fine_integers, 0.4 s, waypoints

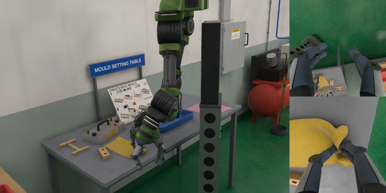R 301 191 20, 1 0 -100, -88 48 -1, 0, tips 0 -7 146, 12 7 148, -12 8 147. L 66 749 296, 0 0 -100, 74 67 0, 54, tips 0 36 145, 12 -35 146, -12 -36 146. Base. Camera -187 1606 833, 27 -91 -30, -96 -27 -5
30076,19062,1954,-15949,26994,-142,0,0,-667,14610,1152,702,14793,-1151,827,14729,6583,74924,29599,-12668,-28741,16,5425,0,3615,14527,1151,-3484,14645,-1152,-3557,14637,0,0,0

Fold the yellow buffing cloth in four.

31479,18278,4793,-15992,27066,-40,51,0,2391,12607,1152,-1798,13293,-1152,-1773,13329,6583,74910,29565,-12754,-28723,-67,5406,0,3588,14524,1151,-3508,14650,-1151,-3649,14642,19,11,0
